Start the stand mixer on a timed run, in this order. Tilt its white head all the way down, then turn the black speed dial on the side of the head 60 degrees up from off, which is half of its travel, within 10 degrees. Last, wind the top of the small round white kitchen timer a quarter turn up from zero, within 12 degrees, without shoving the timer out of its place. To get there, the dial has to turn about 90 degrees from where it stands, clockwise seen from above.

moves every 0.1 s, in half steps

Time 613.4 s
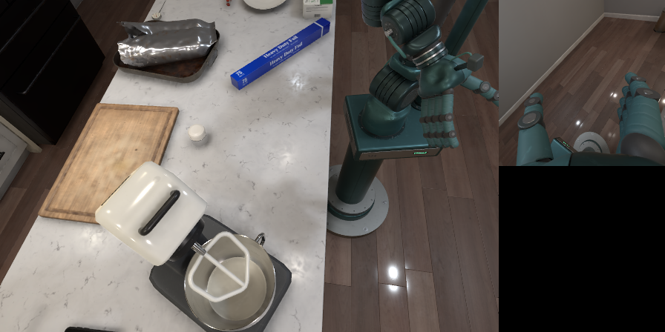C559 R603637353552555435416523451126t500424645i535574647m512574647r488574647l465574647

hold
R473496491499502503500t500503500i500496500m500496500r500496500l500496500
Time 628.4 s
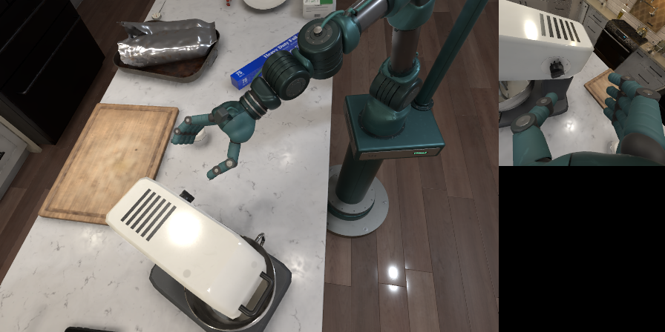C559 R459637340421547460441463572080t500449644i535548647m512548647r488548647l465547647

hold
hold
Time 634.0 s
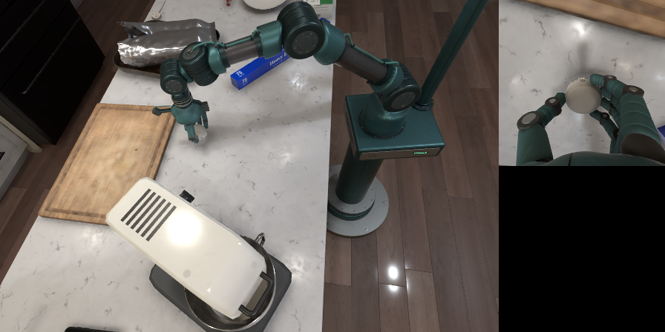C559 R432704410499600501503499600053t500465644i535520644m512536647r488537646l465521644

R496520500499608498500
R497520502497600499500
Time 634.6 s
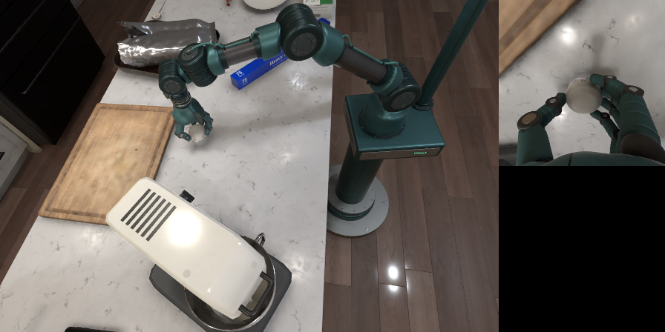C559 R432704410500600501568499573053t500466643i535520644m512537647r488538646l465522645

hold
hold
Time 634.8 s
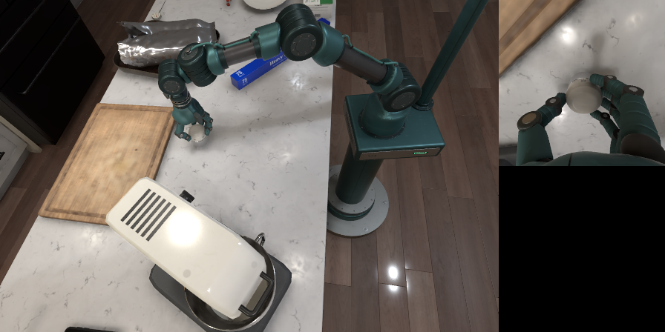C559 R432704410501600501568499573053t500466643i535520644m512537647r488538646l465522645

hold
R500512500t500512498m500491499r500491499l500499500
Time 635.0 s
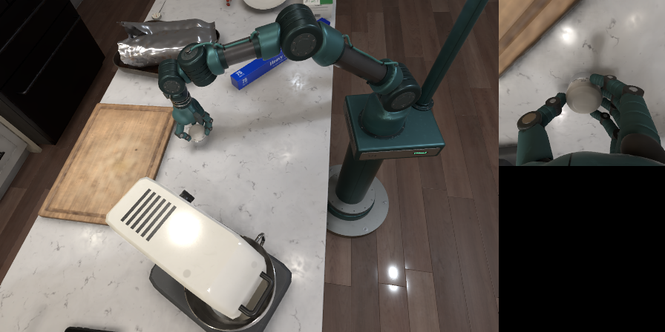C559 R432704410501600501568499573053t500466643i535520644m512537647r488538646l465522645

R500504500t500501500m500499500r500499500l500499500
R500502500t500499500i500501500m500501500r500501500l500501500
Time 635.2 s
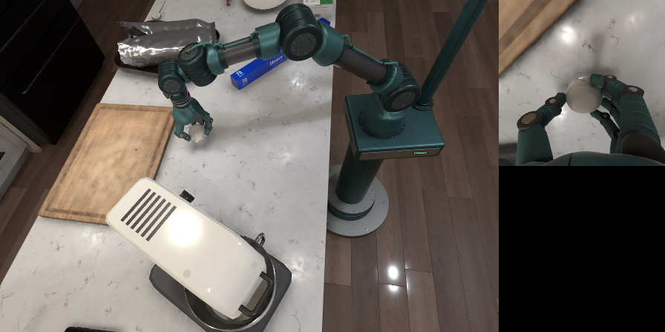C559 R432704410501600501568499573056t500465644i535520644m512538647r488540646l465522645

R500500500
R500496500t500499500i500502500l500502500
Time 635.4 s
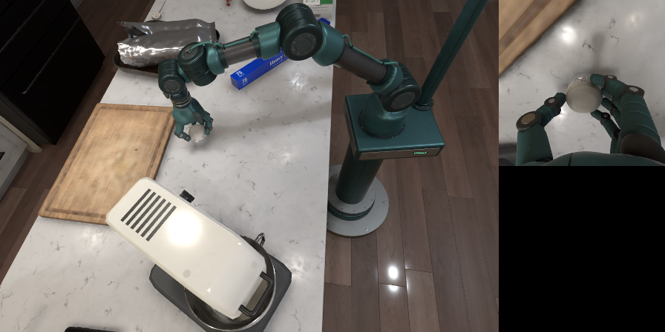C559 R432704410501600501568499573057t500464643i535521644m512539647r488540646l465523645

R500490500i500502500m500501500r500501500
R500468500t500496500i500506500m500505500r500505500l500506500
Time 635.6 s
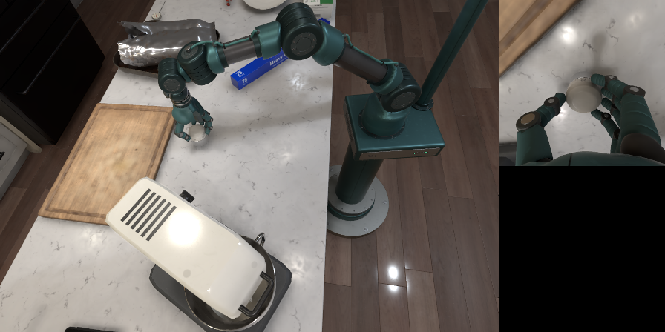C559 R432703410500600500568499573058t500464644i535522644m512540647r488541646l465524645

R503444501499500503500t500491500i500514501m500509500r500509500l500513501
R508424502497500514500t500488500i500521502m500510500r500511500l500519501
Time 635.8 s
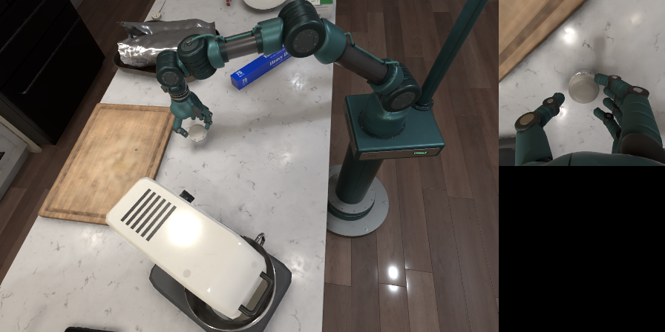C559 R432696410498600500568501573067t500460644i535530645m512545647r488546647l465531646

R513412501495500525500t500488501i500521502m500510500r500510500l500519501
R518402502495500532500m500505500r500505500
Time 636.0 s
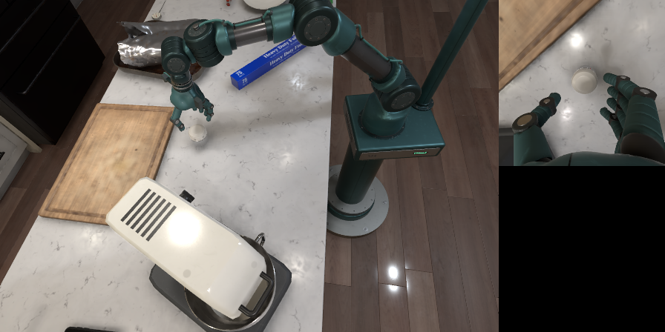C559 R434686410488599498568510573080t500454644i535543647m512551647r488552647l465543647

R521410503496500531500m500501500r500501500l500507500
R514442503496500519500r500499500
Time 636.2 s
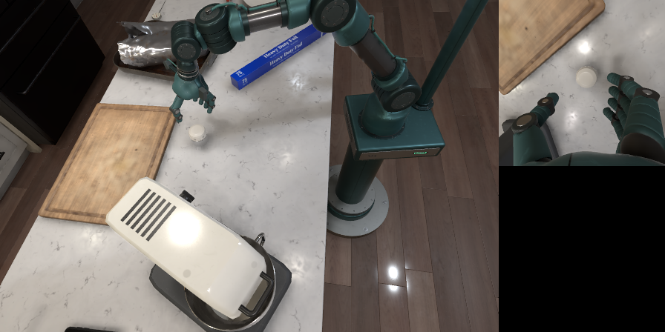C559 R436676411477597496566518573083t500451645i535547647m512551647r488553647l465547646

Rm500498500r500498500
R498500501m500497500r500497500
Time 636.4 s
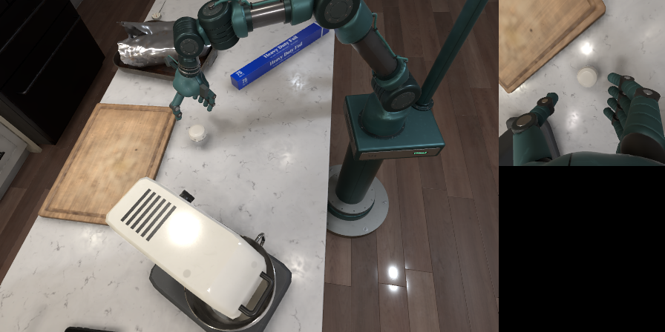C559 R436676411476597496566519573082t500450645i535547647m512550647r488552647l465547646

Rr500497500
R500500500r500497500
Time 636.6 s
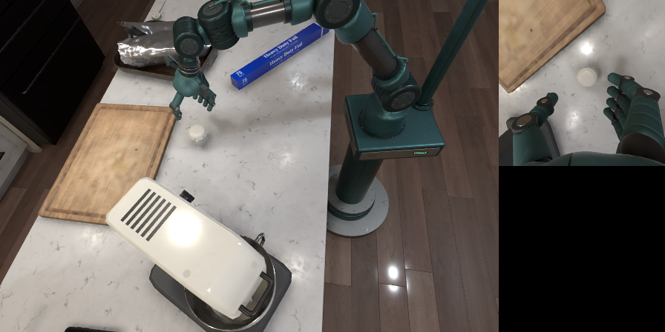C559 R436676411476597496566519573081t500450645i535547647m512549647r488550647l465547646

hold
hold
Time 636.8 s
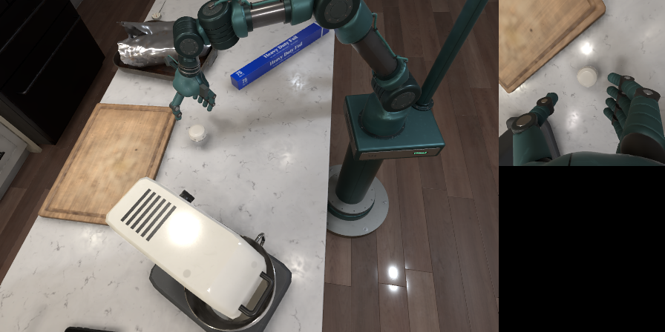C559 R436676411476597496566519573080t500450645i535547647m512549647r488549647l465547646

hold
hold
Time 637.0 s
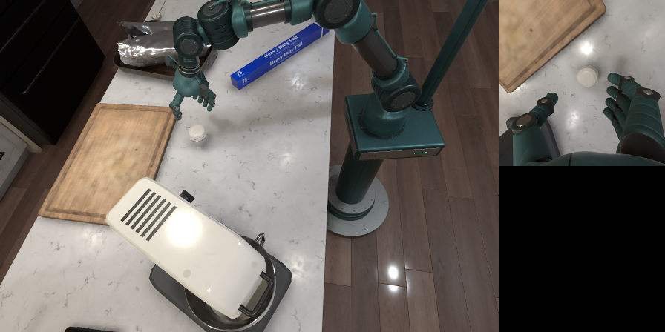C559 R436676411476597496566519573080t500450645i535547647m512549647r488549647l465547646

hold
hold
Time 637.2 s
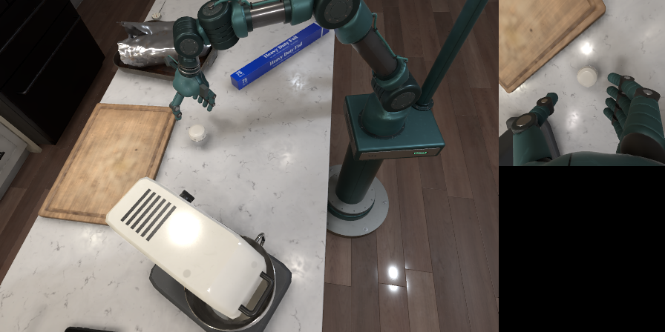C559 R436676411476597496566519573080t500450645i535547647m512549647r488549647l465547646

hold
hold
